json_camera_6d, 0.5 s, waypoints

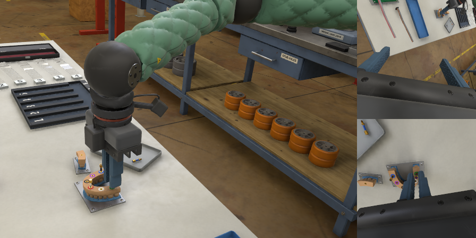R -121 107 659, -9 89 45, 63 40 -66, 10. L 347 98 319, -72 39 57, 8 -77 63, 110. Camera 1255, 9 -89 -45
{"right": {"position": [-0.121, 0.107, 0.659], "rotation": [0.769, -0.230, 0.597, 0.634, 0.401, -0.662], "gripper": 0.010}, "left": {"position": [0.347, 0.098, 0.319], "rotation": [-0.691, -0.501, -0.521, 0.081, -0.770, 0.633], "gripper": 0.110}}

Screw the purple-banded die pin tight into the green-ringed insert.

{"right": {"position": [-0.120, 0.107, 0.658], "rotation": [0.685, -0.275, 0.675, 0.723, 0.368, -0.584], "gripper": 0.003}, "left": {"position": [0.347, 0.098, 0.319], "rotation": [-0.690, -0.501, -0.522, 0.081, -0.770, 0.633], "gripper": 0.110}}
